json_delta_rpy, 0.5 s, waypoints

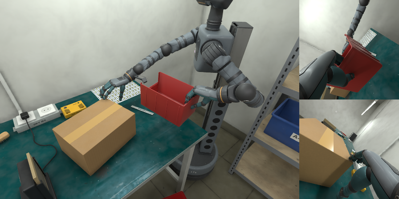R 570 255 132, 38 36 -85, 60 61 52, 96, tips 15 -12 123, 21 102 125, 4 105 126, -13 107 122, -28 104 102. L 164 412 247, 48 -2 -88, -65 66 -37, 0, tips 16 -39 124, 21 -51 124, 5 -51 123, -13 -50 122, -28 -53 109. Camera 286 1009 714, 8 -79 -60, -99 -11 1

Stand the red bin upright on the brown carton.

{"right": {"position": {"x": 1.7, "y": -3.8, "z": -5.5}, "rotation": {"roll": -0.8, "pitch": 0.6, "yaw": -0.6}, "grip": 0.90, "thumb": {"thumb_x": -0.1, "thumb_y": 0.3, "thumb_z": 0.1}, "index": {"index_x": -1.3, "index_y": -9.8, "index_z": 2.2}, "middle": {"middle_x": 0.2, "middle_y": 1.2, "middle_z": -1.0}}, "left": {"position": {"x": 115.2, "y": 9.2, "z": 26.1}, "rotation": {"roll": -0.7, "pitch": -0.8, "yaw": 18.8}, "thumb": {"thumb_x": 4.1, "thumb_y": -38.0, "thumb_z": -22.0}, "index": {"index_x": -2.0, "index_y": 20.1, "index_z": -10.4}, "middle": {"middle_x": 0.2, "middle_y": 7.2, "middle_z": -4.0}, "ring": {"ring_x": 1.4, "ring_y": 5.5, "ring_z": -2.6}, "little": {"little_x": 0.3, "little_y": 1.6, "little_z": -0.6}}}
